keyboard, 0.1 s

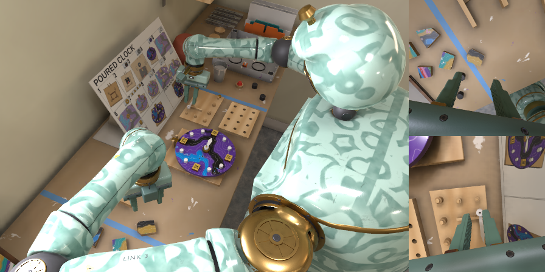R 17 806 887, -4 99 -15, -96 0 27, 20. L -81 710 399, -1 100 0, 92 1 39, 50. Base. Camera 867, 6 75 66, 100 -9 0

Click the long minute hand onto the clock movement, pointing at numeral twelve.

-
